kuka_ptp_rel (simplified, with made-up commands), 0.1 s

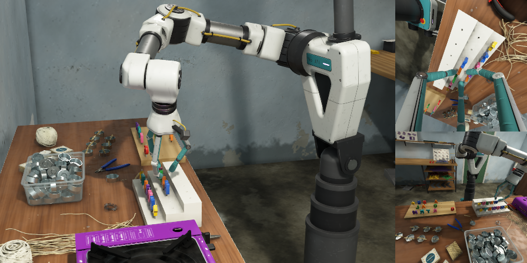R joints 112 13 -110 82 -78 96 -107, 533 -35 119, -7 -35 -94, 99 -16 -2, 29, tips 0 -21 199, 19 11 199, -18 10 199. Torso joints 253. Base. Camera 894 1190 647, -33 -89 -31, -94 35 0

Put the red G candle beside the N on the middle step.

PTP_REL {A1 0.30, A2 2.51, A3 -0.48, A4 0.77, A5 1.11, A6 -0.25, A7 4.13}
GRIP(29.5)
